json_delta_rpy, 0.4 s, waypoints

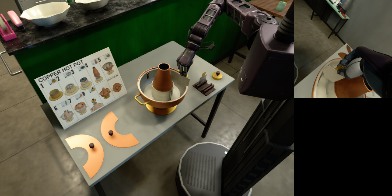R 341 -96 1037, -1 6 -100, 42 91 5, 0, tips 12 33 104, 19 44 106, 5 45 105, -9 36 47, -18 35 42. Base. Camera 328 667 1694, 17 -64 -75, -97 -26 0

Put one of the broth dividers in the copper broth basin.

{"arm": {"position": {"x": 27.6, "y": 35.3, "z": -5.9}, "rotation": {"roll": 1.3, "pitch": -0.7, "yaw": -10.8}, "thumb": {"thumb_x": 0.5, "thumb_y": 7.3, "thumb_z": -2.3}, "index": {"index_x": -0.7, "index_y": -3.9, "index_z": -1.9}, "middle": {"middle_x": -0.3, "middle_y": -3.2, "middle_z": -1.5}, "ring": {"ring_x": -0.1, "ring_y": 0.2, "ring_z": -0.1}, "little": {"little_x": 0.3, "little_y": 0.0, "little_z": -0.1}}}
